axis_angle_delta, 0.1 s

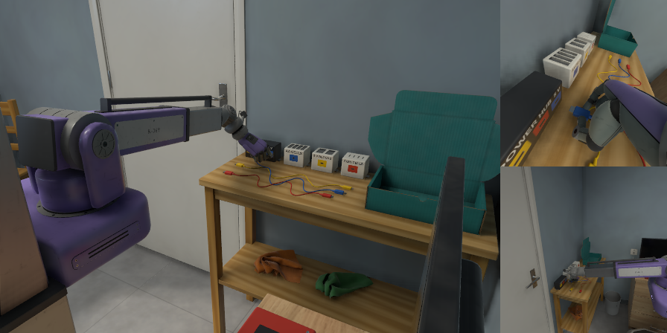R 803 -2 26, 41 7 -91, 0 -100 -8, 0, tips 18 33 105, 18 61 105, 7 33 71, -8 29 64, -17 31 57. Base. Camera -327 -650 531, 79 49 -38, 52 -85 -1

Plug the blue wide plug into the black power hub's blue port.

position: 1.2 -0.3 0.1; rotation: 0.80 0.61 0.02 0.3; gripper: 0.0; thumb: 0.0 0.5 -0.3; index: 0.1 -0.7 -0.4; middle: 0.0 0.0 0.0; ring: 0.0 0.0 -0.2; little: 0.1 0.0 0.1
base: 0.0 0.0 0.0
